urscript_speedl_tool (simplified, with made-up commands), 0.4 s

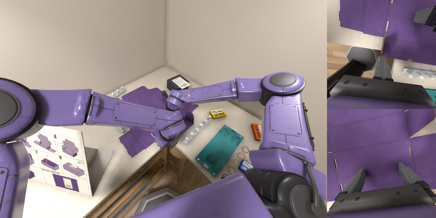R 15 573 424, -21 95 24, 75 0 66, 93. L 5 523 229, -9 99 10, 75 0 66, 0. Base. Head -18 50. Camera 592, 0 77 64, 100 0 0

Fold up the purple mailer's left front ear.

right: speedl(in_tool([0.000, 0.000, 0.000, 0.00, 0.00, 0.00]), a=5)
right: rq_move(2)
left: speedl(in_tool([0.138, 0.003, -0.030, -0.01, -0.27, 0.00]), a=5)
left: rq_move(255)
set_base([0.000, 0.000, 0.000])
set_head([0.00, 0.00])
